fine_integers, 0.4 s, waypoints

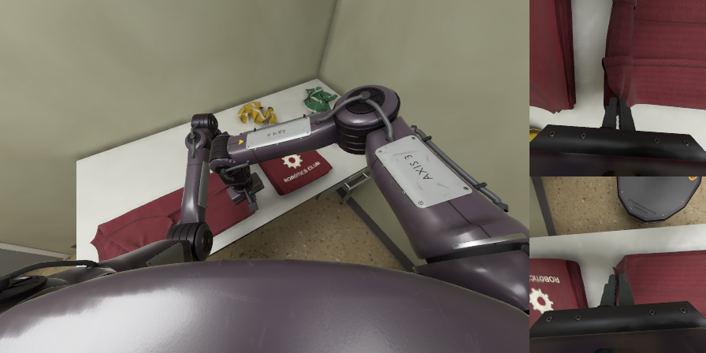R 408 48 901, 8 -15 -98, -50 85 -18, 4. L 596 165 901, 9 -15 -98, -50 85 -18, 4. Base. Head 0 57. Camera 126 1 1502, 54 0 -84, 0 -100 0
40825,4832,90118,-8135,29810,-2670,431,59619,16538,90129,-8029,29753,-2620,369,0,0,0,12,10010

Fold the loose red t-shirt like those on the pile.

43704,4035,90033,-8127,29807,-2679,0,62402,15850,90066,-8037,29734,-2633,505,-2568,700,3,18,10007
